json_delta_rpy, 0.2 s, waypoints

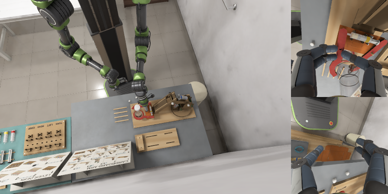R 235 -57 833, -13 48 -87, -15 86 49, 84, tips 0 -51 146, 12 50 147, -12 50 147. L 501 28 898, -2 5 -100, 100 -7 -3, 8, tips 0 12 129, 12 -12 131, -12 -12 131. Base. Camera 879 -124 2096, -34 15 -93, 43 90 -1

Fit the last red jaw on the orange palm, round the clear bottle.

{"right": {"position": {"x": -0.1, "y": -0.1, "z": 0.1}, "rotation": {"roll": 0.0, "pitch": -0.1, "yaw": 0.0}, "grip": 0.67, "thumb": {"thumb_x": 0.0, "thumb_y": -0.8, "thumb_z": -0.3}, "index": {"index_x": 0.0, "index_y": 0.3, "index_z": 0.0}, "middle": {"middle_x": 0.0, "middle_y": 0.5, "middle_z": 0.0}}, "left": {"position": {"x": 0.2, "y": 2.0, "z": -2.7}, "grip": 0.00, "thumb": {"thumb_x": 0.0, "thumb_y": -5.0, "thumb_z": -3.1}, "index": {"index_x": 0.0, "index_y": 3.6, "index_z": -2.2}, "middle": {"middle_x": 0.0, "middle_y": 3.8, "middle_z": -2.2}}}
